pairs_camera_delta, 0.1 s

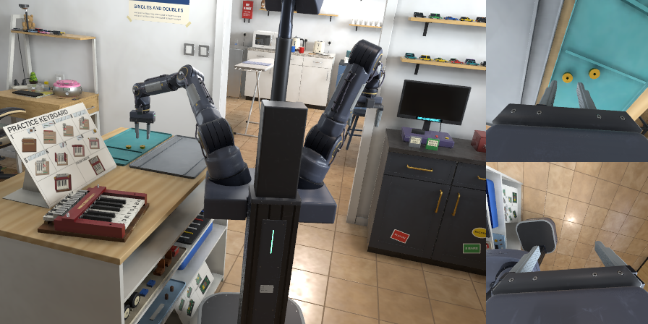R 515 -166 1777, -8 93 35, 100 5 8, 110. L -482 -125 1993, -8 93 35, -100 -7 -3, 39. Base. Camera 1544, 8 -93 -35

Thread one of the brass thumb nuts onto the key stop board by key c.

L: position x=-1 y=+5 z=+2 | base forward=+0 left=+0 turn_left=+0.0
